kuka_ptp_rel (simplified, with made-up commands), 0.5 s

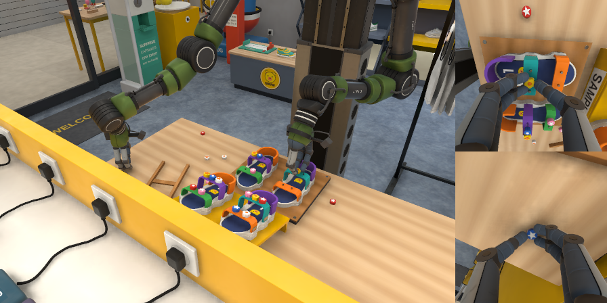R joints 13 36 43 -32 -104 -54, 595 -402 17, 0 0 -100, 77 64 0, 9, tips 0 -14 145, 12 13 146, -12 11 146. L joints -23 -21 126 -14 -68 -159, 376 125 88, 0 1 -100, 100 -5 0, 8, tips 0 13 145, 12 -12 146, -12 -11 147. Torso joints 727. Base. Camera 1102 439 691, -64 -51 -57, -60 80 -3

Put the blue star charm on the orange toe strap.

R: PTP_REL {A1 0.00, A2 -0.04, A3 0.08, A4 0.00, A5 -0.03, A6 -0.02}
R: GRIP(0.0)
R: SET_thumb({thumb_x 0.0, thumb_y 1.6, thumb_z -1.1})
R: SET_index({index_x 0.0, index_y -2.8, index_z -0.7})
R: SET_middle({middle_x 0.0, middle_y -1.4, middle_z -1.3})
L: PTP_REL {A1 0.01, A2 -0.07, A3 0.22, A4 0.02, A5 -0.13, A6 -0.05}
L: GRIP(14.2)
L: SET_thumb({thumb_x 0.0, thumb_y 12.3, thumb_z 3.2})
L: SET_index({index_x 0.0, index_y -10.4, index_z 2.3})
L: SET_middle({middle_x 0.0, middle_y -11.7, middle_z 2.8})
